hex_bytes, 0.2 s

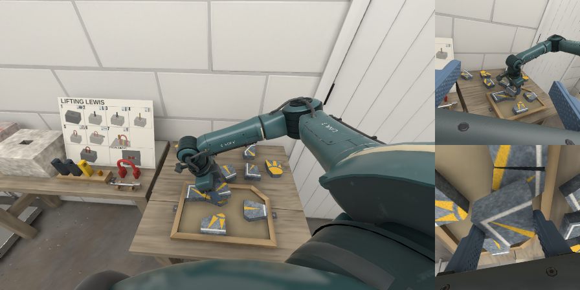R 2 523 348, 39 92 0, 1 -1 100, 59. L -391 151 43, 59 9 80, 80 -4 -59, 110. Base. Head -32 42. Camera 1374, 0 67 74, 100 0 0

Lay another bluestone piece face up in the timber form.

98866475C8927F59558D7800800800800800800000800800800800800
